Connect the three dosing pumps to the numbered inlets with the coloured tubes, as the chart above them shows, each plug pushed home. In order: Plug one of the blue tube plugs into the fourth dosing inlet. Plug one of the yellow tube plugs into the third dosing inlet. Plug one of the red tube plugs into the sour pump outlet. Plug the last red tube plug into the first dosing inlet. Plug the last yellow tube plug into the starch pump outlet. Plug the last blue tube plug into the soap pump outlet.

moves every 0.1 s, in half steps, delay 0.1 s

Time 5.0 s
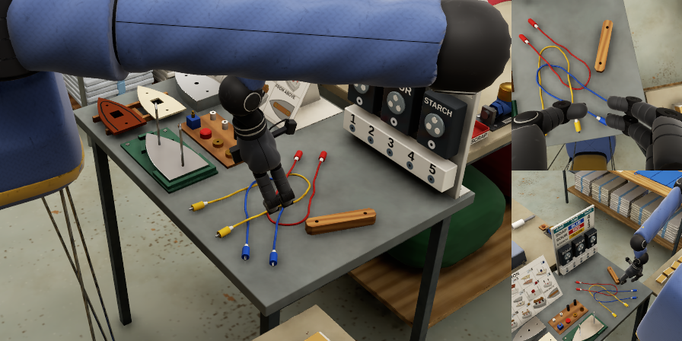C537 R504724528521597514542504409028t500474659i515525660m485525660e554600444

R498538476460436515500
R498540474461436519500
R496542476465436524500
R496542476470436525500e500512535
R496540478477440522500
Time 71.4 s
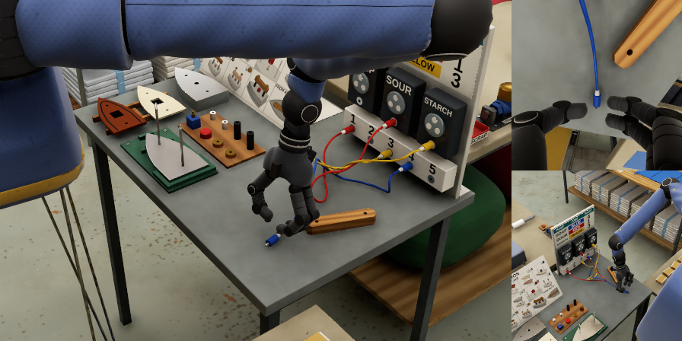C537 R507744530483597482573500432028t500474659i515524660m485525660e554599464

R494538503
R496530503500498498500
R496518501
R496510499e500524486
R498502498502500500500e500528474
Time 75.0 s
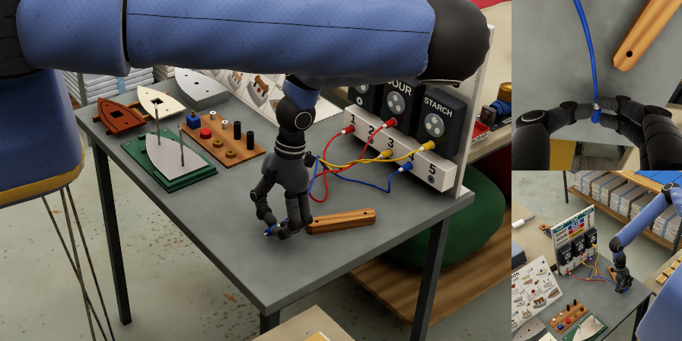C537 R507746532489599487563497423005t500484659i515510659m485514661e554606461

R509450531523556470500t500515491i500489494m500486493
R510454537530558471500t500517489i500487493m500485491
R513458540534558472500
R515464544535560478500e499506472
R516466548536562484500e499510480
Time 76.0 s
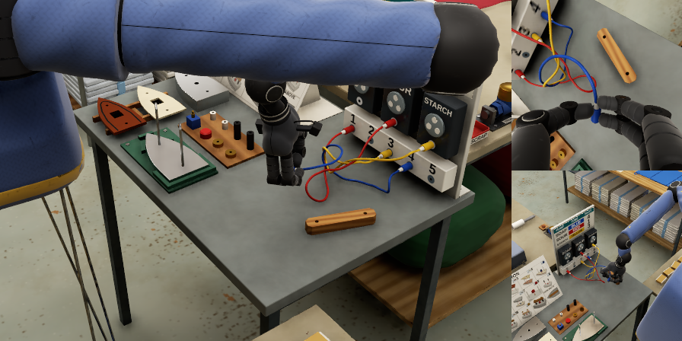C537 R518726557526593526461534415005t500484659i515509659m485514661e554605452

R527474564523568516500e499506520
R527476566523566518500e497508519
R527476566523566518500e499512516
R529478566521566519500e498516523
R529480568519566519500e497518531
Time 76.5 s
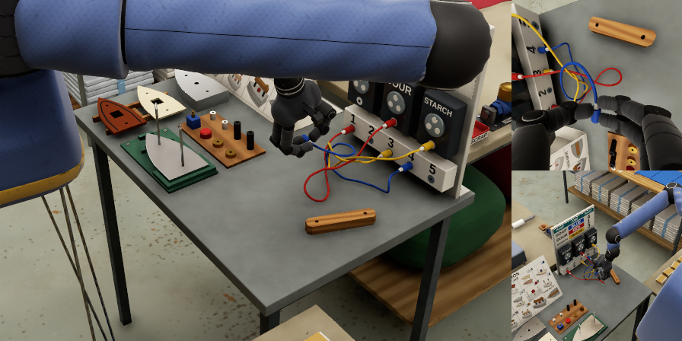C537 R526720574526592529415536462005t500484659i515509659m485514661e554606459

R531480568519566519500e495516533
R531484568516566522500e494516539
R531486568510566523500
R533490567506568523500
R533494567504568522500e488506573
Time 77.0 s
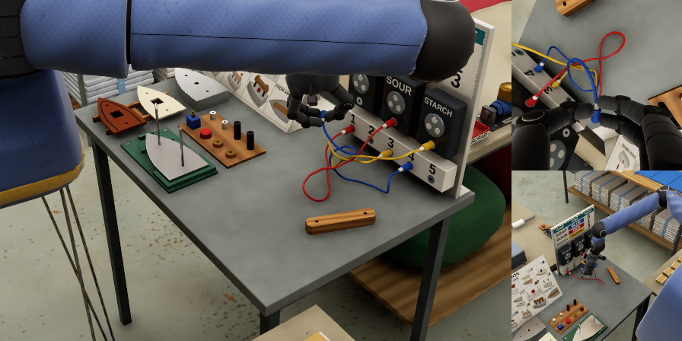C537 R535716592524594525404518522005t500484659i515509659m485514661e553610471

R535498565501568520500e485482583
R536504561501566516500e483486582
R536508557504562512500e483490570
R532516545505550507500e485488557
R528512534507536503500e488494540
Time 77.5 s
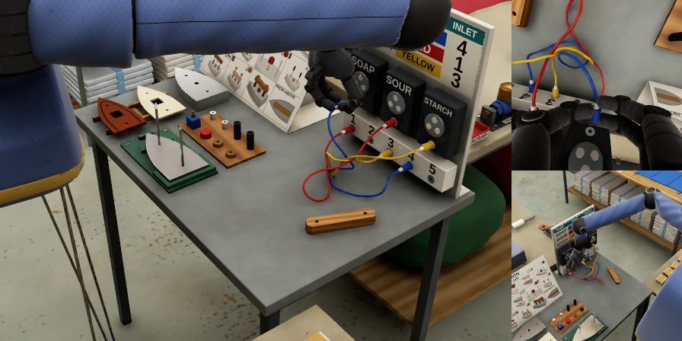C537 R545718607520597515432503573005t500484659i515509659m485514661e549608491

R517508519504520501500e493508519
R510502509502508500500e497510507
Rt500514491i500490495m500487493e499502504
R498498502t500513493i500491496m500488494
hold
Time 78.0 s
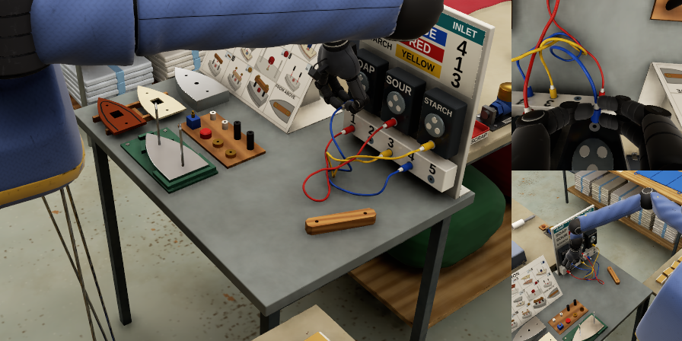C537 R549720611520597514442500581005t500484659i515510660m485514661e547607496

R496498503500502500500t500513492
hold
R498498500
hold
hold
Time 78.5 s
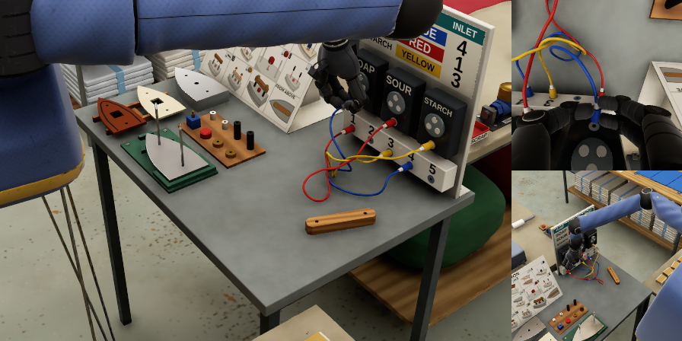C537 R549720611520597514443500582005t500484660i515510660m485514661e547607496

R500498502
R505500505
R509502507498500502500
R514502510
R514500512
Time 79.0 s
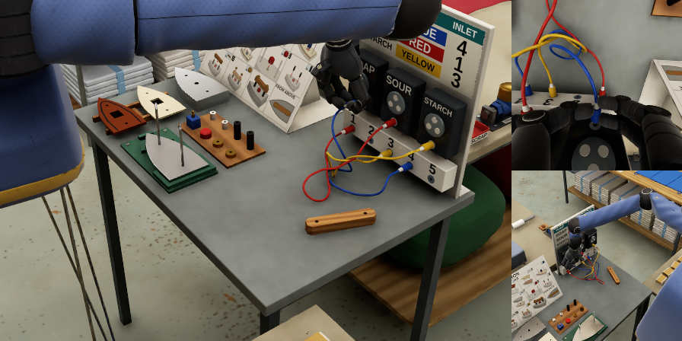C537 R551721612519597514443500582005t500484660i515510660m485514661e547607497

R514498512
R516498512t500515491i500489494m500486493
R518498513t500516490i500488493m500485492
R519498515t500518489i500487492m500484491
R516498512
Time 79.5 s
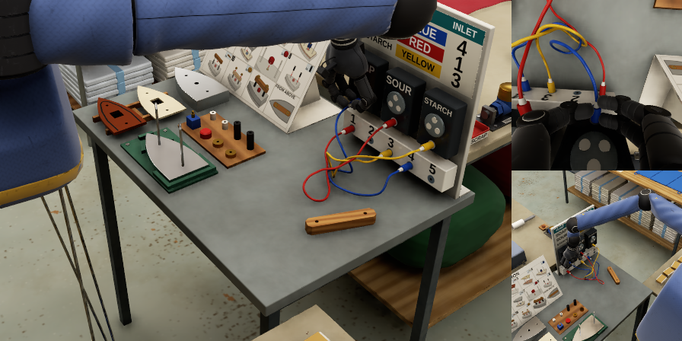C537 R554721614519597513442500582005t500484660i515510660m485514661e546608499

R516498512
R516498512
hold
R516498512
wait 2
R507498507t500515490i500489494m500486492
R502498502t500506495i500499497m500496495
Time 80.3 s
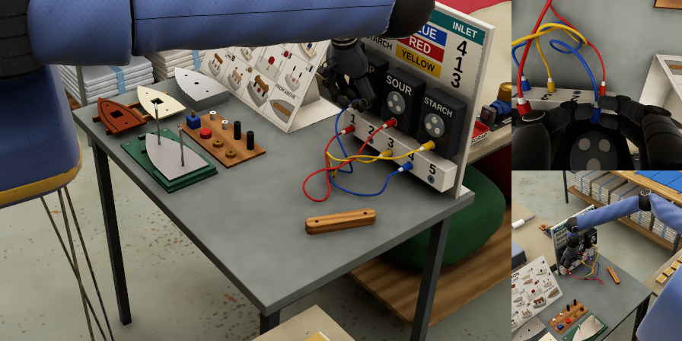C537 R554721614519597513442500582005t500484660i515510660m485514661e546608500

R500498500t500495498i500510500m500506498
Rt500490499i500512500m500510499
R498494502500500500500t500489501i500514501m500511500
Rt500493501i500508501m500511502
R498494502t500498501i500503501m500509502
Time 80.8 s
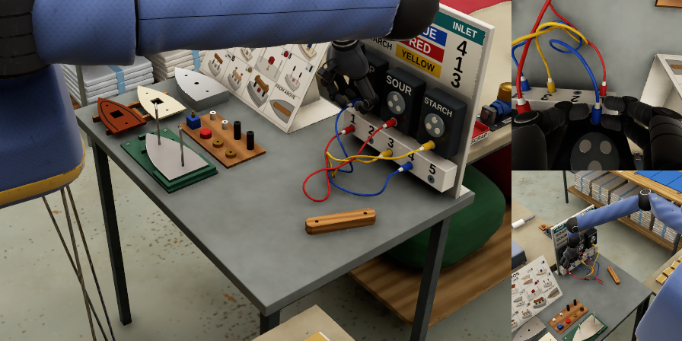C537 R554721614519597514442500581022t500476658i515521659m485520658e546608499

Rt500501500
R496494499t500501500
R491490497
R487482492m500502501
R480472487502500500500m500498500
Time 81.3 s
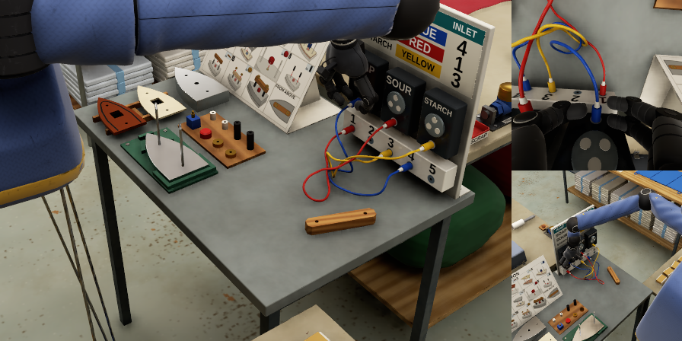C537 R554720614519597514442500582029t500474659i515524660m485528660e547607498

R468464477506500497500m500496500
R458460464511500494500
R447460450515500493500e521484428
R438460441515498493500e520488422
R433464436513498494500e516496424
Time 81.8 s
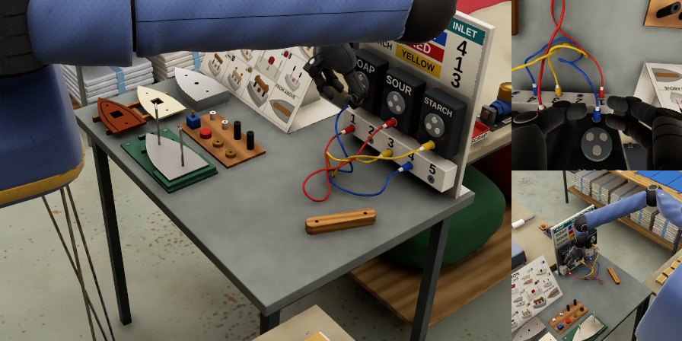C537 R545712606523595521442496581028t500474659i515524660m485525660e550604486

R433468436510498496500e513494433
R440470441508500499500
R449474450504500499500
R464482463502500500500
R476488478502500500500
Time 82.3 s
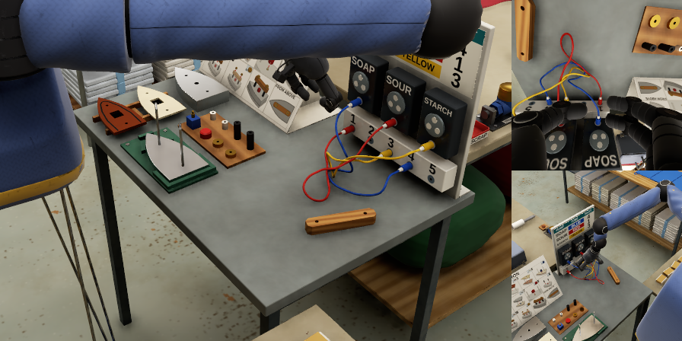C537 R530704590527592530441490580028t500474659i515524660m485524660e553601470

R488494490
hold
hold
hold
hold
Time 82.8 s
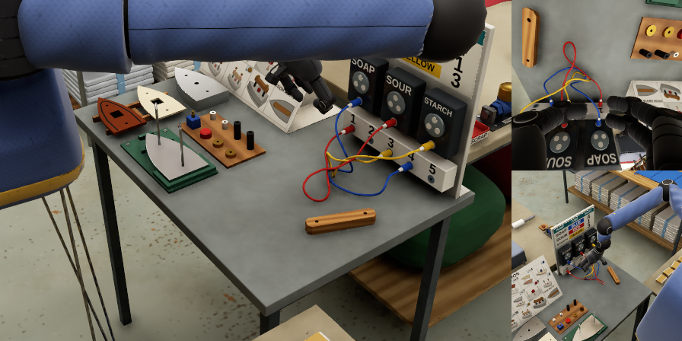C537 R527702587527591531441490580028t500474659i515524660m485524660e554601468

hold
hold
hold
hold
hold
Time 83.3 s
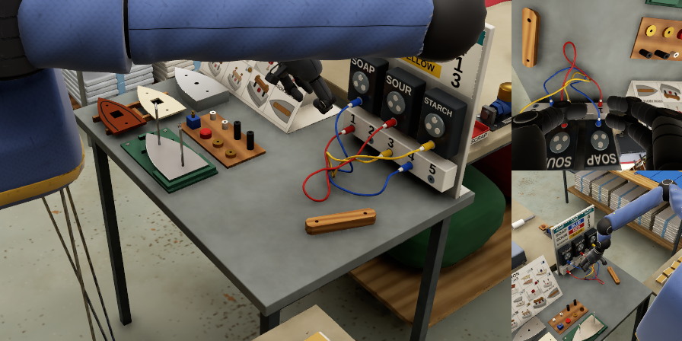C537 R527702587527591531441490580028t500474659i515524660m485524660e554601468

hold
hold
hold
hold
hold
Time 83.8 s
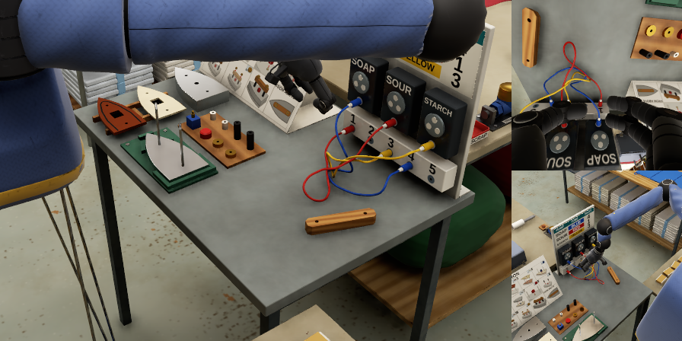C537 R527702587527591531441490580028t500474659i515524660m485524660e554601468

done
